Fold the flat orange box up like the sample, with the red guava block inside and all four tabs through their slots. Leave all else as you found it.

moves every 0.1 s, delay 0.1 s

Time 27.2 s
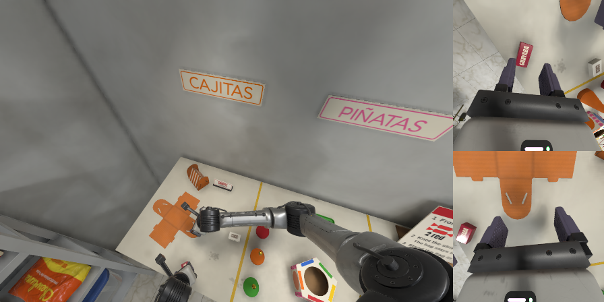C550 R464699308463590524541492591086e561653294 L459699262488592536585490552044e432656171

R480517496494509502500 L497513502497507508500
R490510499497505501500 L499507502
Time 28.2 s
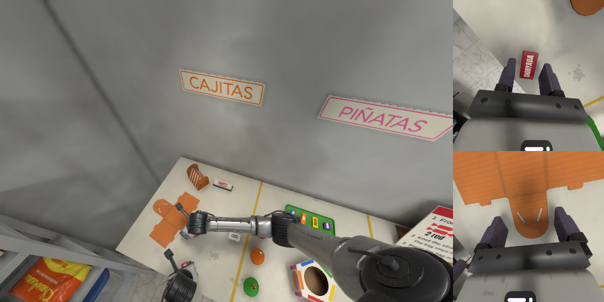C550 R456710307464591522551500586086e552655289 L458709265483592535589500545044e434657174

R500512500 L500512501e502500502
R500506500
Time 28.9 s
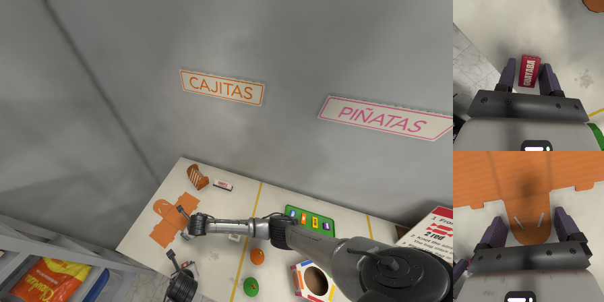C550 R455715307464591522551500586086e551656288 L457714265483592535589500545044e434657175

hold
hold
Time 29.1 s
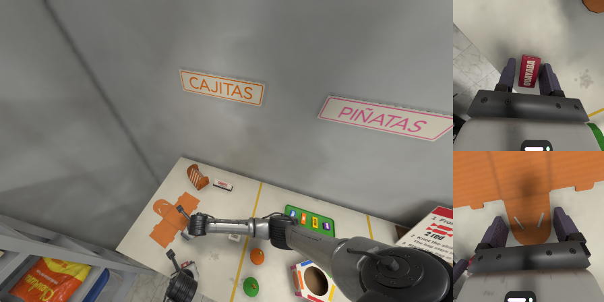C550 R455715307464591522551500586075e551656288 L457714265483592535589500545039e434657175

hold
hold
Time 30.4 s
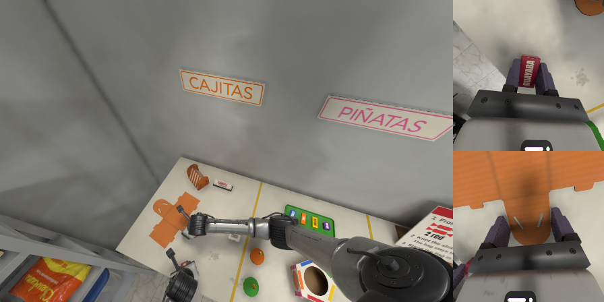C550 R455715307464591521551500586075e552655288 L458709266483592535589500545030e433657176

R507499501500487496500 L503482510498508500500
R509499500499484496500 L503490510498511500500
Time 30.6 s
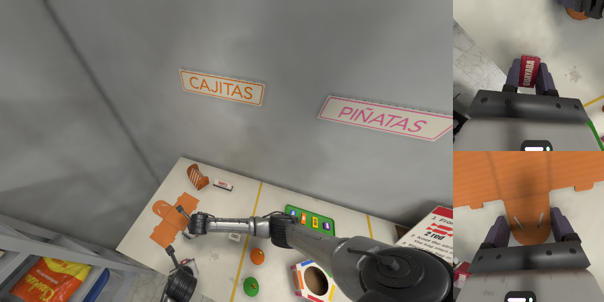C550 R457714308464591519544499590075e553654291 L458704268484592535591500541030e432656178

R509500500499482496500 L503497509498512500500
R510501500499482496500 L503500508498513500500
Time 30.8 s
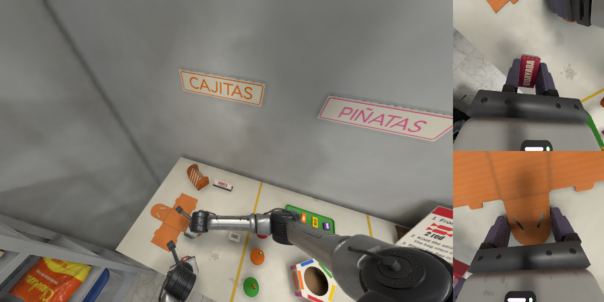C550 R458714308465593514533498594075e554653294 L459703270487593535594501533030e430655180

R510501501500481496500 L502501508499513499500
R509500501499481497500 L502500508499512499500
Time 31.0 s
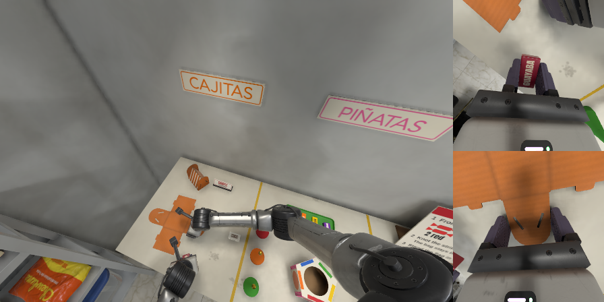C550 R461715308466594509520498598075e555651297 L459703272490593534597501524030e429653182

R509500500499481497500 L502500508499512500500
R510500500499481498500 L503500508499513500500
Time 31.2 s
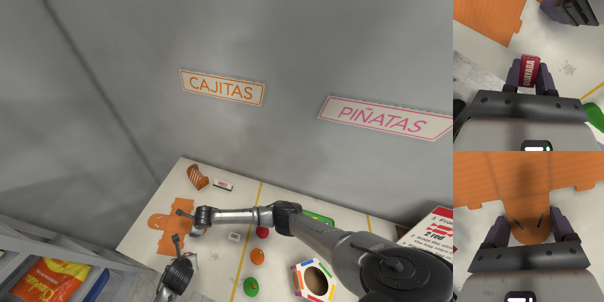C550 R462714308467594504506498600075e556649299 L460703273494594534599501515030e427652184

R510500500499481498500 L503500508499513499500
R510500500498481499500 L503500508499513499500
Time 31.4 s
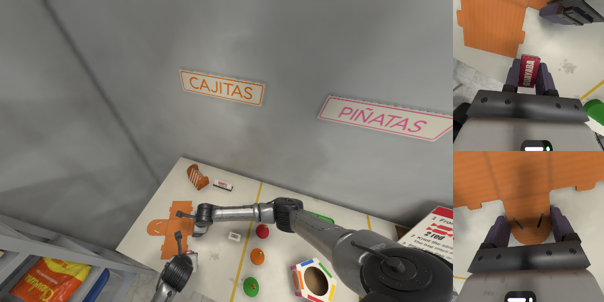C550 R465714308468595499492499600075e558648302 L460703275497594534600501506030e426651186

R509500501498481500500 L502500508500512500500e492493511
R510500501499481500500 L502500508500512500500
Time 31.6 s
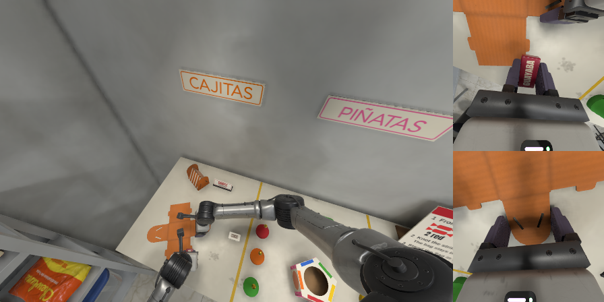C550 R466714308469595493478500598075e559646304 L461703277501594534600500496030e425650189

R510500500499481500500 L503500508500513499500
R510500500498481501500 L503500508500513499500
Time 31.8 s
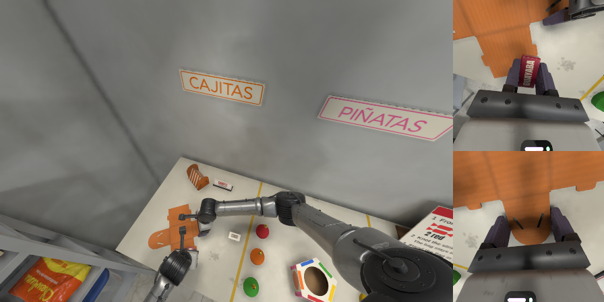C550 R469714308471595488464501593075e560644306 L462703278504594533599500487030e423648191

R509500501498481501500 L503500508501512499500
R510500500498481502500 L503500508501512499500
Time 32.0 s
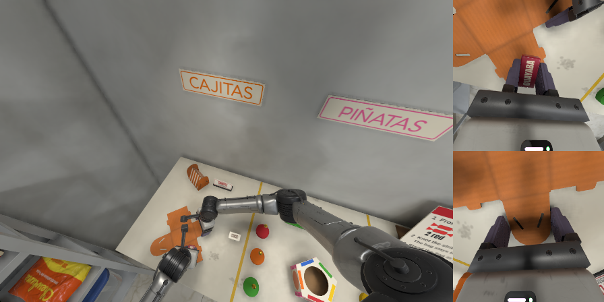C550 R471714308472594483452502588075e560643308 L462703280508594533598500478030e423647193

R510499500498482503500 L502500508501513499500
R510500501498482503500 L503500508502513500500
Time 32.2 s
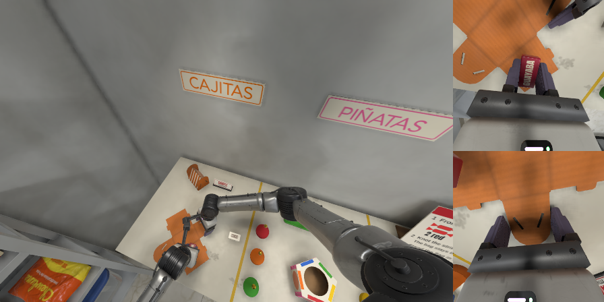C550 R473714308473594478440502580075e561642309 L463703282511594533595499470030e422646195

R509500501497482503500 L503500508502512500500
R509500500497482503500 L503501508502512499500
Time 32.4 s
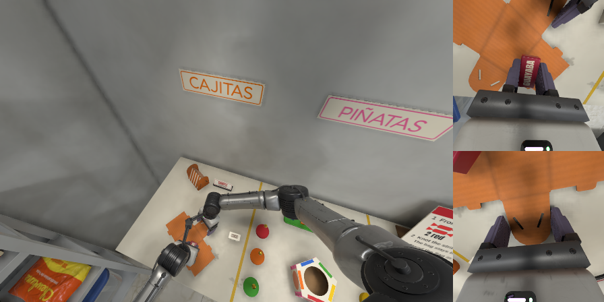C550 R475714308474593473430502572075e562641310 L463703284515593533592500461030e421645196

R508500500498485504500 L502505509502512499500
R506500500499489503500 L503509510502511499500
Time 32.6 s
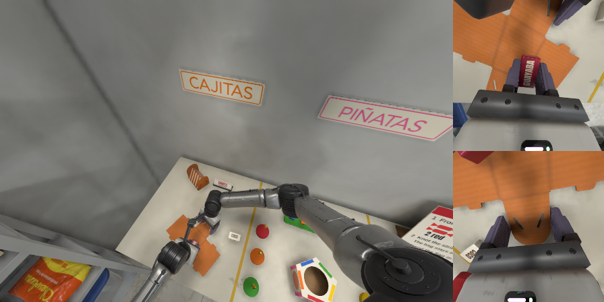C550 R477714308476592468422501562075e562640311 L464704285518593533588499453030e421644198

R503501500499494502500 L503515508501508500500
L502518506
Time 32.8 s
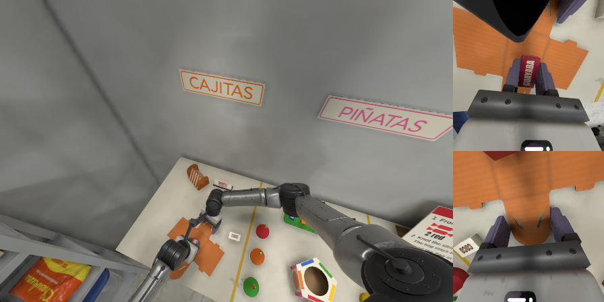C550 R478714308476591466418500557075e563640311 L465706287521592533584500446030e422644201

R500500500 L501518505500501500500
L501515504
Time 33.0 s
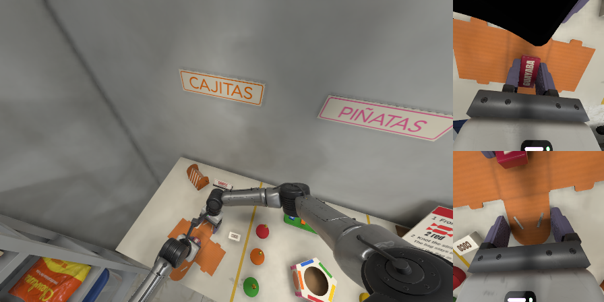C550 R478714308476591465417500556075e563640311 L465710289522592532583500444030e424645202

L500509502
L500503500
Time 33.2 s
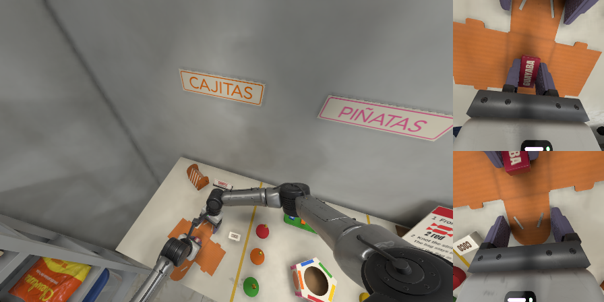C550 R478714308476591465417500556075e563640311 L465713289522592532583500444030e425645202

hold
hold
L500500500500500500506
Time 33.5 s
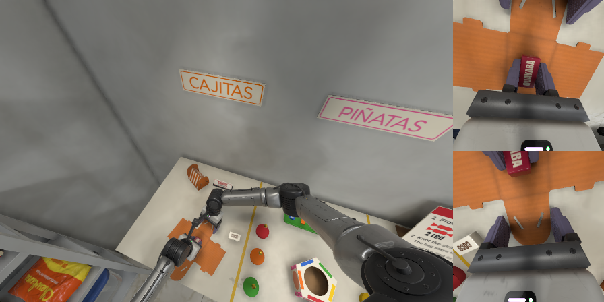C550 R478714308476591465417500556075e563640311 L465713289522592532583500444030e426645202

hold
hold
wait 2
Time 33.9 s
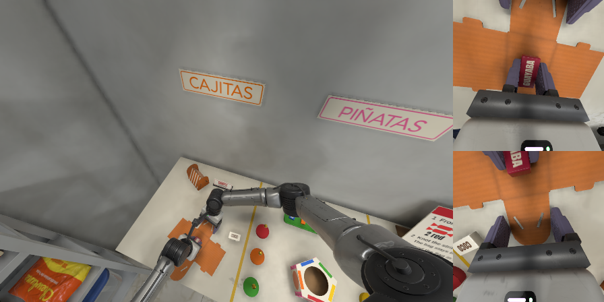C550 R478714308476591465417500556075e563640311 L465713289522592532583500444036e426645202

hold
L500498500500500500540
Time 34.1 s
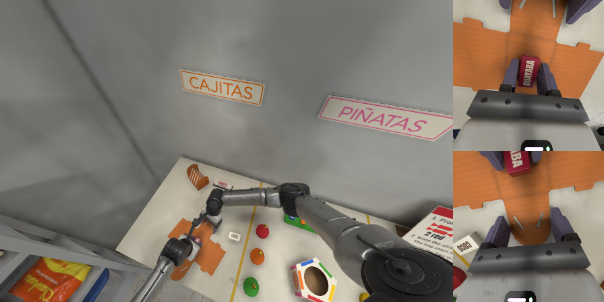C550 R478714308476591465417500556075e563640311 L465713289522592532583500444036e426645202

L499488500501500500540
L495477501502500499540
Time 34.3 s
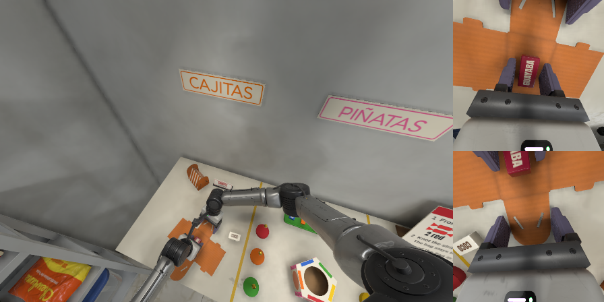C550 R478714308476591465417500556075e563640311 L465711289522592533583500444054e425645202

L485474506502500497540
L474480513500500497500
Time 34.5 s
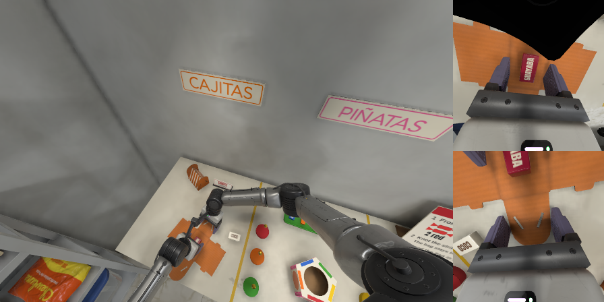C550 R478714308476591465417500556075e563640311 L463706290524591534583499444072e422643201

L466488520499500497500
L463497523498500497500
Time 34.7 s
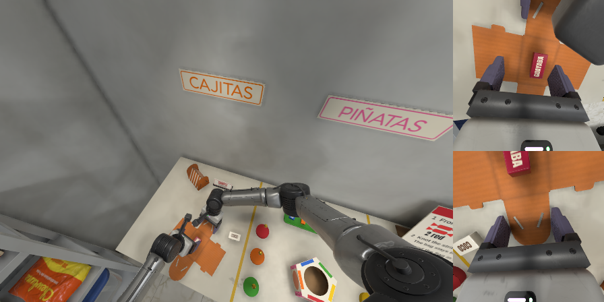C550 R478714308476591465417500556075e563640311 L456703294525591533583497444090e419640204

R500499500501499501500 L466507521498500497500
R500498500502499502500 L473515517499500497500
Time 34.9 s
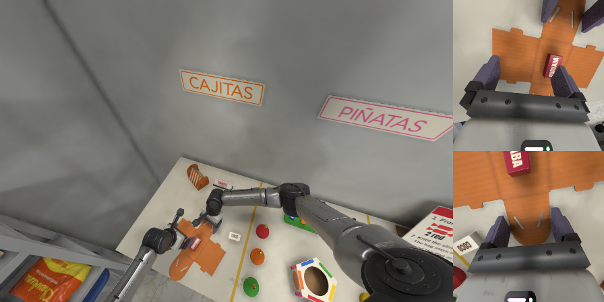C550 R478714308476591465417499556075e563640311 L448704299528591532583494444094e420638207

R501498499502500503500 L486522508
R501499499502501503500 L498523501500500500500e510503507
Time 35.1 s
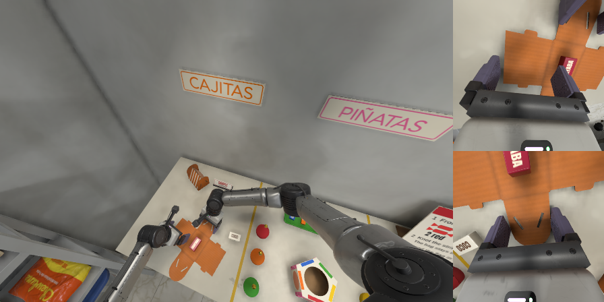C550 R478714308474591467417497555075e564640311 L444708301529590532583493444094e422638210

L505516496
L506506496
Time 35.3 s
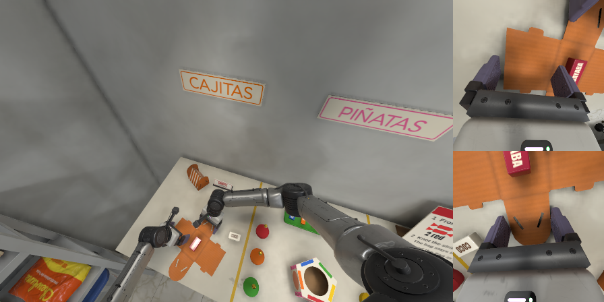C550 R478714308473591468417495556075e565640311 L445712300529590532583493444094e423639211

L503499497
L502495498
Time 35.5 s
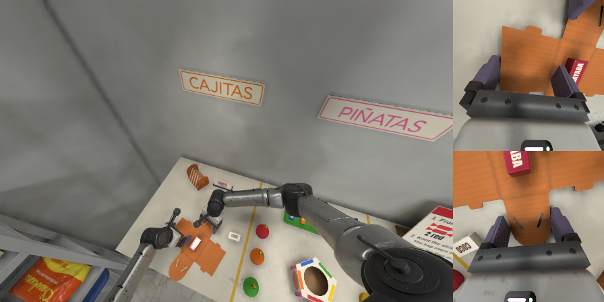C550 R478714308473591468417495556075e565640311 L446712300529590532583493444094e423639210

L502490499
L503485499
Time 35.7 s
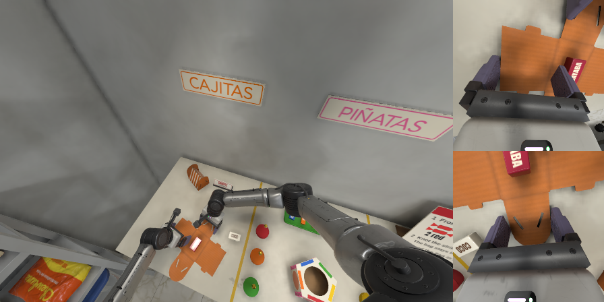C550 R478714308473591468417495555075e565640311 L446710300528590532583493444094e422639209

L505482498
L507479496
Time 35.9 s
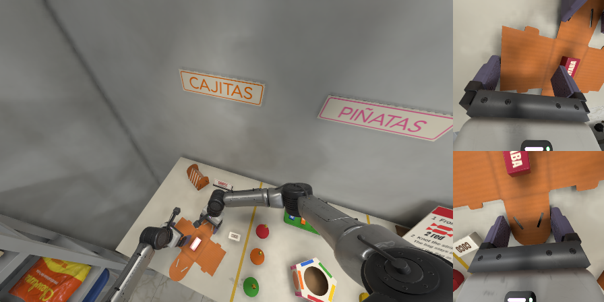C550 R478714308473591468417495556075e565640311 L447707299528590532583494444094e420638208

L510476493
L514475491
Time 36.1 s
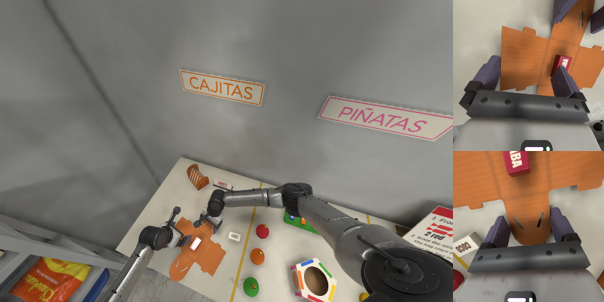C550 R478714308473591468417495556075e565640311 L449702298528590532583494445094e418637207

R500500500499500499500 L519476488
R500501500498500498500 L523478485
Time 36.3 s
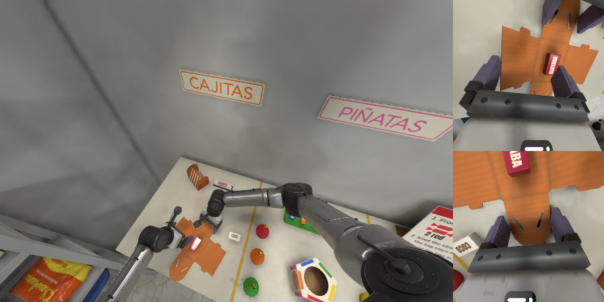C550 R478714308473591467417495555075e565640311 L453696295528590532583494444094e416637204

R500502500498500497500 L526482482
R499502500498500497500 L528487481
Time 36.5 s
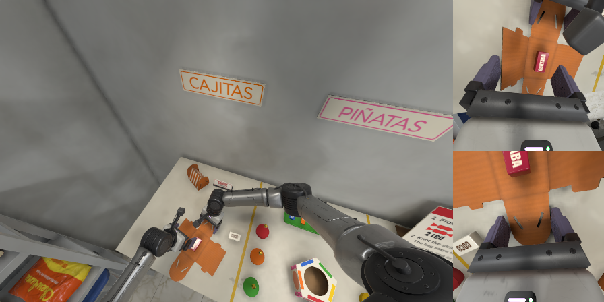C550 R478714308475591466417498555075e564640311 L458692292528590532583494444094e415637202

L529493480e500504492
L529499481
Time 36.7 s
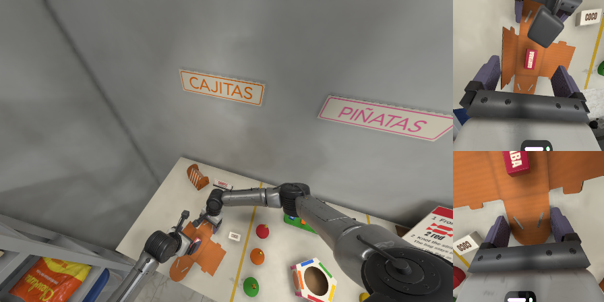C550 R478714308477591465417500555075e563640311 L464691288528590532583494444094e415638200

L527504482
L527509482
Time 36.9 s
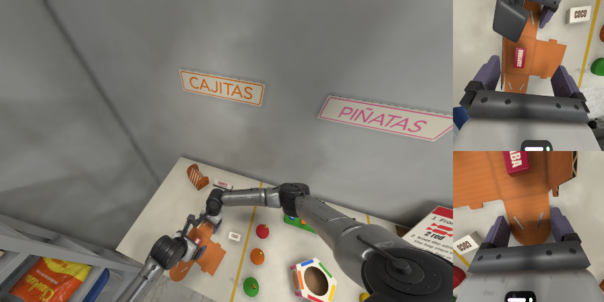C550 R478714308477591465417500555075e562640311 L470691284528590532583494444094e416640199

L528512481502500504500
L529514481505500507500
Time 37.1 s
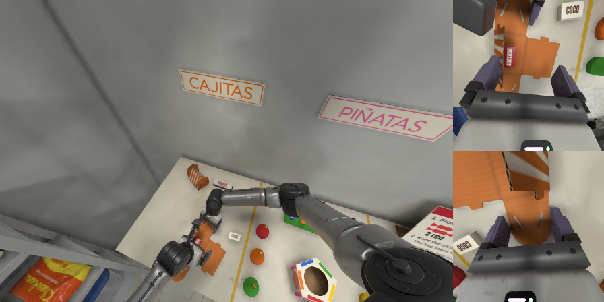C550 R478714308477591465417500555075e562640311 L475694280526591533583496444094e419643197

L528522482505500508500
L523532485504500506500
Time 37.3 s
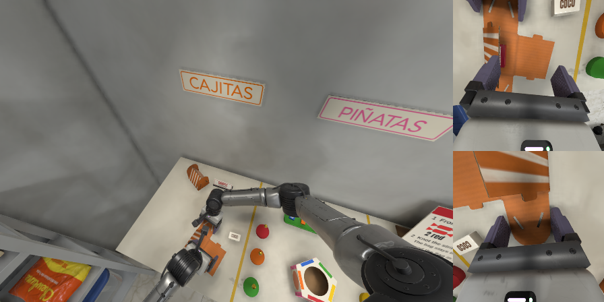C550 R478714308476591465417500555075e562640311 L481698276521591536583503444093e423646194

L513537491503500504500
L503534497
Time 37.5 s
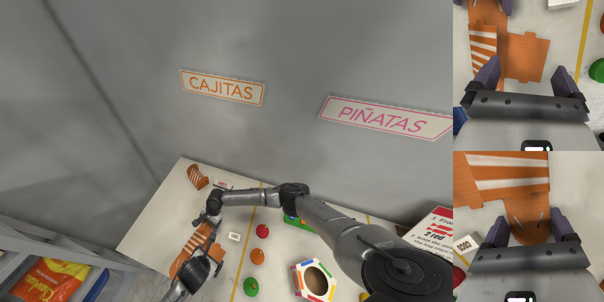C550 R478714308476591465417500555075e562640311 L485704274518590540583508445093e427650192

L499526499
L499508502
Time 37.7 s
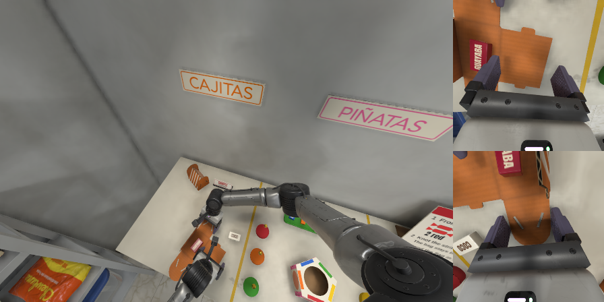C550 R478714308476591465417500555075e562640311 L485711274517590539583508445094e429651192

hold
hold
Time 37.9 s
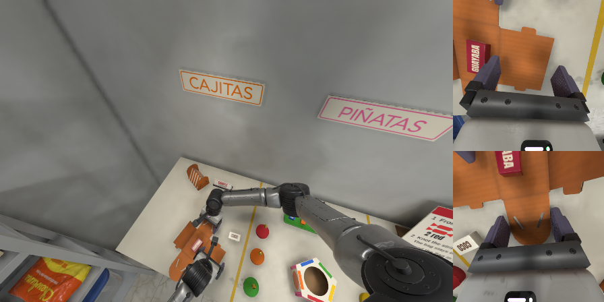C550 R478714308476591465417500555075e562640311 L484711274518590539583508445094e429651192

hold
hold
